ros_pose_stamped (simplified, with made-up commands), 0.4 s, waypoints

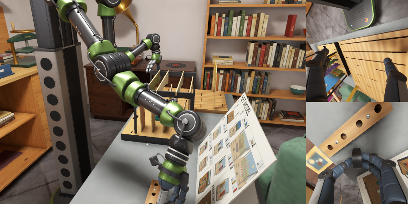R 566 -597 17, 0 0 -100, 51 86 0, 18, tips 0 -17 145, 12 18 146, -12 17 147. L 311 377 124, -1 -56 -83, 35 78 -53, 126, tips 0 75 146, 12 -74 147, -12 -74 147. Base. Camera 617 -1082 529, -20 91 -38, 98 21 0
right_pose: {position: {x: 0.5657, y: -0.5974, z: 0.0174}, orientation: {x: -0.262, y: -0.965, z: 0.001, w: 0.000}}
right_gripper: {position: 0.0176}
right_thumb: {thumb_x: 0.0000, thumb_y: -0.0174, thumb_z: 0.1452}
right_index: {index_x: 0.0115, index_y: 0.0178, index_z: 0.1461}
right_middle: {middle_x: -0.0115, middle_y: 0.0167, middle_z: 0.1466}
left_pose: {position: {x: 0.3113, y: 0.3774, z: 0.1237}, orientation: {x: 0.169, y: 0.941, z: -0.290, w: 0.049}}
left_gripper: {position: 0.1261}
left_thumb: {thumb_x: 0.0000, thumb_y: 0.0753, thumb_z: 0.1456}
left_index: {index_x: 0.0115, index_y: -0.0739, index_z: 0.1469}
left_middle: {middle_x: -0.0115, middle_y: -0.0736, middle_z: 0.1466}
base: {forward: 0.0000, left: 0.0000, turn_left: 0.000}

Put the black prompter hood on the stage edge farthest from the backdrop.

right_pose: {position: {x: 0.5655, y: -0.5976, z: 0.0249}, orientation: {x: -0.262, y: -0.965, z: 0.001, w: 0.000}}
right_gripper: {position: 0.0001}
right_thumb: {thumb_x: 0.0000, thumb_y: -0.0024, thumb_z: 0.1392}
right_index: {index_x: 0.0115, index_y: 0.0068, index_z: 0.1421}
right_middle: {middle_x: -0.0115, middle_y: 0.0047, middle_z: 0.1426}
left_thumb: {thumb_x: 0.0000, thumb_y: 0.0746, thumb_z: 0.1447}
left_index: {index_x: 0.0115, index_y: -0.0745, index_z: 0.1461}
left_middle: {middle_x: -0.0115, middle_y: -0.0732, middle_z: 0.1473}
base: {forward: 0.0001, left: -0.0002, turn_left: 0.000}
